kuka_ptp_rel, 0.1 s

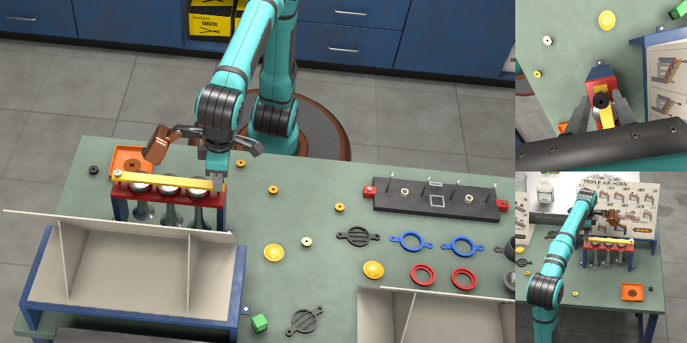R joints 16 3 88 0 89 78, 669 -170 218, 0 0 -100, 100 -6 0, 37. Camera 1609 -147 1374, -64 4 -77, 0 100 5

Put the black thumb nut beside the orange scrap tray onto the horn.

PTP_REL {A1 0.09, A2 0.05, A3 -0.99, A4 0.01, A5 0.96, A6 -0.81}
